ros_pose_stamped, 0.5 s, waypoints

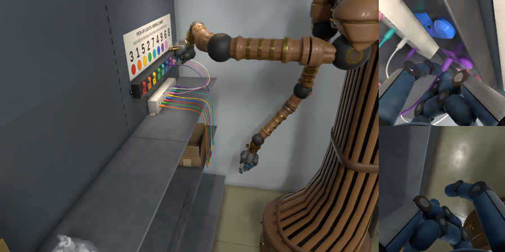R 442 -324 381, 30 -2 -95, -82 50 -27, 0, tips 0 28 136, 20 1 179, 0 -25 92, -20 0 178. L 863 -261 1167, 56 -33 -76, 83 22 51, 0, tips 0 -29 136, 11 -4 177, 0 27 89, -10 -3 177. Base. Camera 379 1309 1641, 23 -85 -48, -97 -23 -5
right_pose: {position: {x: 0.4424, y: -0.3245, z: 0.3812}, orientation: {x: -0.493, y: 0.857, z: -0.083, w: 0.127}}
right_gripper: {position: 0.0000}
right_thumb: {thumb_x: 0.0000, thumb_y: 0.0277, thumb_z: 0.1364}
right_index: {index_x: 0.0200, index_y: 0.0005, index_z: 0.1787}
right_middle: {middle_x: 0.0000, middle_y: -0.0247, middle_z: 0.0916}
right_ring: {ring_x: -0.0199, ring_y: 0.0002, ring_z: 0.1785}
left_pose: {position: {x: 0.8634, y: -0.2611, z: 1.1671}, orientation: {x: 0.621, y: 0.703, z: 0.063, w: 0.341}}
left_gripper: {position: 0.0000}
left_thumb: {thumb_x: 0.0000, thumb_y: -0.0286, thumb_z: 0.1357}
left_index: {index_x: 0.0105, index_y: -0.0037, index_z: 0.1772}
left_middle: {middle_x: 0.0004, middle_y: 0.0265, middle_z: 0.0890}
left_ring: {ring_x: -0.0100, ring_y: -0.0033, ring_z: 0.1772}
base: {forward: 0.0000, left: 0.0000, turn_left: 0.000}

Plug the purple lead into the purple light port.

right_pose: {position: {x: 0.4424, y: -0.3245, z: 0.3811}, orientation: {x: -0.493, y: 0.857, z: -0.083, w: 0.127}}
right_thumb: {thumb_x: 0.0000, thumb_y: 0.0346, thumb_z: 0.1221}
right_index: {index_x: 0.0200, index_y: 0.0005, index_z: 0.1786}
right_middle: {middle_x: 0.0000, middle_y: -0.0234, middle_z: 0.1038}
right_ring: {ring_x: -0.0200, ring_y: 0.0001, ring_z: 0.1785}
left_pose: {position: {x: 0.8777, y: -0.2583, z: 1.1682}, orientation: {x: 0.620, y: 0.704, z: 0.064, w: 0.341}}
left_thumb: {thumb_x: 0.0000, thumb_y: -0.0335, thumb_z: 0.1244}
left_index: {index_x: -0.0016, index_y: 0.0001, index_z: 0.1699}
left_middle: {middle_x: 0.0004, middle_y: 0.0254, middle_z: 0.1023}
left_ring: {ring_x: 0.0019, ring_y: 0.0044, ring_z: 0.1710}
base: {forward: 0.0001, left: 0.0000, turn_left: 0.000}
